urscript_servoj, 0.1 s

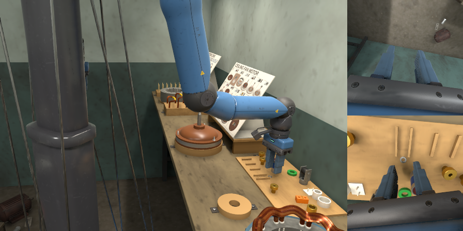R joints 37 7 78 1 -85 -2, 411 -453 37, 0 1 -100, 57 82 0, 31. L joints 44 -7 125 1 -103 -2, 347 458 217, 19 18 -97, -67 74 1, 40. Torso joints 845. Base. Camera -520 -591 515, 81 49 -32, 52 -85 2
servoj([0.6508, 0.1235, 1.3699, 0.0135, -1.4863, -0.0414]) # right
rq_move(170) # right
servoj([0.7762, -0.1214, 2.1891, 0.0148, -1.7973, -0.0301]) # left
rq_move(147) # left
set_torso([0.845])
set_base([0.000, 0.000, 0.0000])

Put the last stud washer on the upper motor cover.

servoj([0.6462, 0.1239, 1.3447, 0.0025, -1.4549, -0.0360]) # right
servoj([0.7753, -0.1213, 2.1890, 0.0143, -1.7972, -0.0294]) # left
set_base([0.000, 0.000, -0.0002])
